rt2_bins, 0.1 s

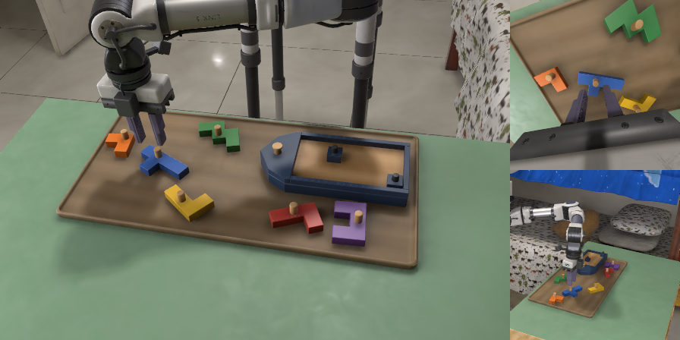R 727 -150 75, 0 4 -100, 0 100 4, 30. Camera 1328 254 654, -67 -24 -70, -28 96 -6

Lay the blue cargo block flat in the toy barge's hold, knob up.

0 127 128 127 128 128 128 186
